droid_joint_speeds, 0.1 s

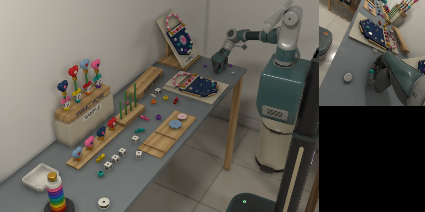R joints 55 80 -70 70 128 -70 -90, 457 -477 0, 0 0 -100, 40 92 1, 4, tips 17 33 106, 18 60 108, 7 43 67, -10 41 60, -21 40 54. Torso joints 621. Base. Camera -147 1460 1155, 38 -73 -57, -89 -46 0

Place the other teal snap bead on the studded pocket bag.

[0.09, 0.07, 0.07, 0.09, -0.06, -0.11, 0.13, 0.99, 0.000, 0.000, 0.000, 0.000, 0.000, 0.000, 0.000, 0.000, 0.000, 0.000, 0.000, 0.000, 0.000, 0.000, 0.000, 0.000, 0.000, 0.000, 0.00]
